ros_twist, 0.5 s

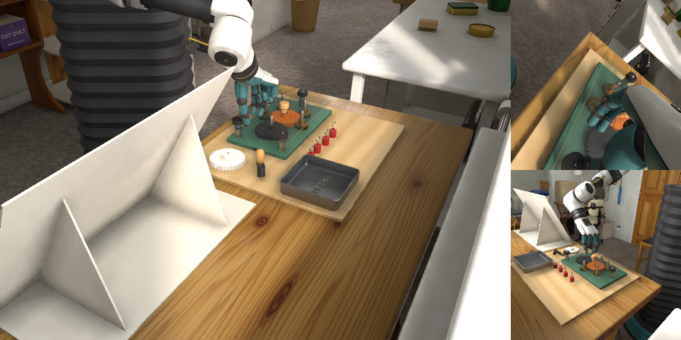R 329 -468 62, 0 0 -100, 53 85 0, 36, tips 10 19 125, 23 71 125, 6 71 125, -10 40 66, -21 39 60. Base. Camera 305 -1421 550, 3 83 -56, 100 -3 1

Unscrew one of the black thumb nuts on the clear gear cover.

twist: {linear: {x: -0.059, y: -0.018, z: 0.001}, angular: {x: 0.00, y: 0.00, z: 0.00}}
gripper: {position: 0.032}
thumb: {thumb_x: 0.008, thumb_y: 0.004, thumb_z: 0.000}
index: {index_x: 0.000, index_y: 0.000, index_z: 0.000}
middle: {middle_x: 0.000, middle_y: 0.000, middle_z: 0.000}
ring: {ring_x: 0.000, ring_y: 0.000, ring_z: 0.000}
little: {little_x: 0.000, little_y: 0.000, little_z: 0.000}
cmd_vel: {linear: {x: 0.000, y: 0.000}, angular: {z: 0.000}}
